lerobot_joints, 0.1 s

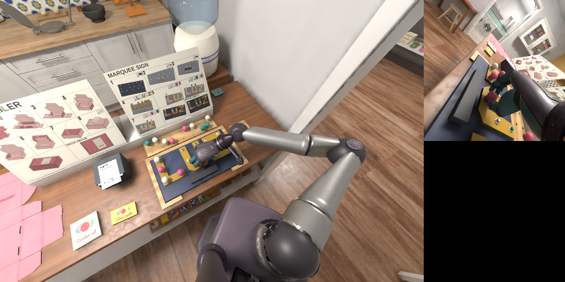R joints 18 90 81 114 -46 42 -74, 232 360 53, -13 33 -93, -77 56 31, 18, tips 14 31 124, 24 65 125, 5 63 124, -10 43 56, -22 42 51. Torso joints 689. Base. Camera 3 184 719, 46 23 -86, 44 -90 0
{"j1.pos": 17.5, "j2.pos": 89.5, "j3.pos": 80.8, "j4.pos": 113.9, "j5.pos": -46.1, "j6.pos": 42.2, "j7.pos": -74.2, "grip.pos": 19, "thumb_x.pos": 14.3, "thumb_y.pos": 30.9, "thumb_z.pos": 123.7, "index_x.pos": 24.3, "index_y.pos": 64.6, "index_z.pos": 125.4, "middle_x.pos": 5.3, "middle_y.pos": 63.2, "middle_z.pos": 124.3, "ring_x.pos": -9.8, "ring_y.pos": 42.6, "ring_z.pos": 55.7, "little_x.pos": -21.9, "little_y.pos": 41.7, "little_z.pos": 51.1, "t1.pos": 688.9, "forward.pos": 0.0, "left.pos": 0.0, "turn_left.pos": 0.0}

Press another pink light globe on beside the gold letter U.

{"j1.pos": 17.5, "j2.pos": 89.0, "j3.pos": 81.2, "j4.pos": 114.0, "j5.pos": -45.8, "j6.pos": 42.3, "j7.pos": -73.8, "grip.pos": 3, "thumb_x.pos": 17.9, "thumb_y.pos": 54.8, "thumb_z.pos": 115.3, "index_x.pos": 21.4, "index_y.pos": 51.0, "index_z.pos": 121.2, "middle_x.pos": 5.3, "middle_y.pos": 51.0, "middle_z.pos": 119.7, "ring_x.pos": -9.9, "ring_y.pos": 42.8, "ring_z.pos": 55.4, "little_x.pos": -21.5, "little_y.pos": 41.7, "little_z.pos": 51.2, "t1.pos": 688.9, "forward.pos": -0.1, "left.pos": 0.1, "turn_left.pos": 0.0}
